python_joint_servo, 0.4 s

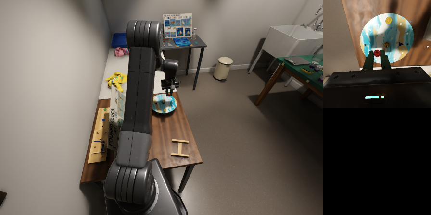R joints 33 53 70 2 52 -22, 538 -376 144, 8 -1 -100, 21 98 0, 17. Torso joints 533. Base. Camera -95 -35 775, 62 -28 -73, -41 -91 0
arm.servo_j([0.571, 0.931, 1.225, 0.039, 0.908, -0.380])
arm.gripper.move(0.017)
torso.move(0.533)
base.move(0.000, 0.000, 0.000)

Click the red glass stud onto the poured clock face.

arm.servo_j([0.633, 1.029, 1.139, 0.036, 0.891, -0.394])
arm.gripper.move(0.000)
